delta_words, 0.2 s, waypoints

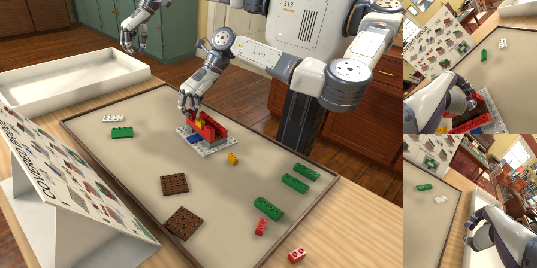R -223 338 968, 0 100 0, -86 0 -52, 17, tips 15 30 124, 24 63 125, 7 63 125, -10 40 66, -21 39 60. L -18 433 716, -2 100 0, 80 2 60, 11, tips 15 -35 124, 24 -60 125, 7 -61 125, -10 -43 56, -22 -42 51. Base. Camera 519, 2 59 81, 100 -3 0

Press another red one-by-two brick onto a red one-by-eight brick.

R right 0t500500500i500500500m500500500r500500499l500500500 L down 3 close 11t502483494i499509497m499508497r500500500l500500500
